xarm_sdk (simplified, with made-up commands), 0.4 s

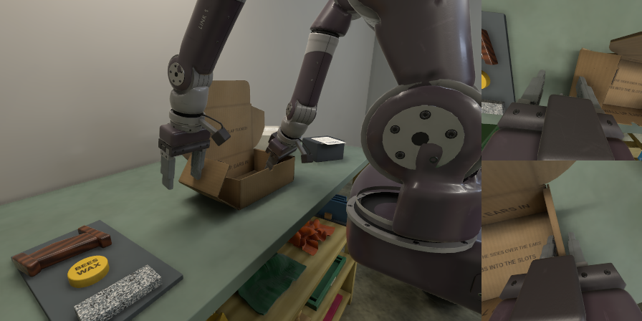R 451 -119 29, 51 -20 -84, -12 -98 16, 26. L 472 217 92, 27 -1 -96, -4 -100 -1, 63. Base. Camera 38 517 285, 62 -72 -30, -76 -65 -2
right.set_servo_cartesian([450.8, -118.7, 29.0, 169.1, -31.5, -1.4])
right.set_gripper_position(240)
left.set_servo_cartesian([471.7, 216.9, 92.0, -179.7, -15.4, -2.6])
left.set_gripper_position(573)
base.move(0.0, 0.0, 0.0)

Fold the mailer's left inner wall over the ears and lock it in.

right.set_servo_cartesian([451.7, -120.5, 24.9, 168.7, -32.6, -1.2])
right.set_gripper_position(238)
left.set_servo_cartesian([471.2, 164.4, 97.1, -187.7, -15.6, -2.6])
left.set_gripper_position(672)
base.move(0.1, 0.0, 0.0)
